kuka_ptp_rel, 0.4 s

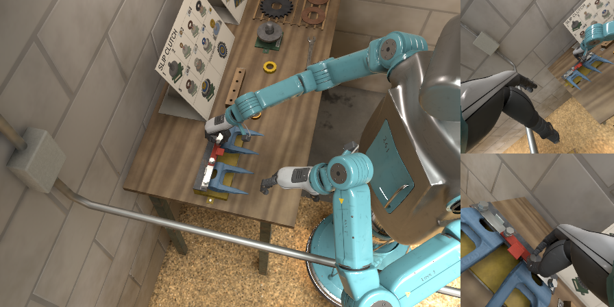R joints 28 30 -25 89 14 -71 40, 545 -313 935, 0 0 -100, 96 -29 0, 6, tips 16 31 124, 16 62 124, 6 44 73. L joints 82 25 -50 122 64 -107 55, 408 60 1263, 0 0 -100, -90 43 0, 96, tips 15 12 123, 21 -106 124, 4 -107 125. Torso joints 431. Base. Camera 584 468 2256, -5 -48 -88, -98 18 -5

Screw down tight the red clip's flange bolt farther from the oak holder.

R: PTP_REL {A1 4.03, A2 -3.59, A3 -0.95, A4 -0.27, A5 -2.27, A6 -6.37, A7 2.40}
R: GRIP(8.4)
R: SET_thumb({thumb_x -0.1, thumb_y -3.3, thumb_z 1.7})
R: SET_index({index_x -0.1, index_y 3.1, index_z 1.7})
R: SET_middle({middle_x -0.6, middle_y 0.4, middle_z 0.6})
L: PTP_REL {A1 -0.05, A2 0.07, A3 0.03, A4 -0.03, A5 0.00, A6 0.06, A7 -0.08}
